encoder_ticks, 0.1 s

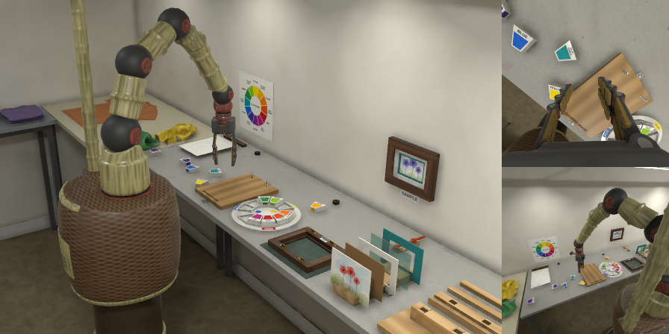R joints -32 21 35 88 -1 36 153, 517 304 923, 1 -1 -100, 87 -50 1, 56. Torso joints 277. Base. Camera -385 -1808 1846, 40 83 -38, 90 -44 0
1682,2285,2443,3046,2037,2462,3788,56,277,0,0,2048

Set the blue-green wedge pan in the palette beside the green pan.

1634,2329,2433,3001,2042,2469,3742,56,277,0,0,2048
